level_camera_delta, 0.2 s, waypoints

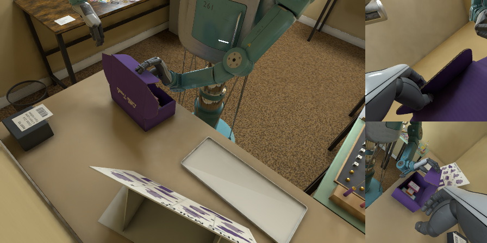R -299 576 898, 0 100 0, 63 0 -78, 27, tips 15 26 124, 21 67 126, 4 68 125. L -108 576 710, -73 -15 -67, -12 99 -9, 0, tips 16 -41 123, 22 -56 127, 4 -57 128. Base. Camera 790, 6 76 65, 100 -8 0

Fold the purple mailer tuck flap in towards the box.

R500500496499514493503t500499500i500501500m500502500 L500510499505500494499t500501500i499500500m501500500 B500500500
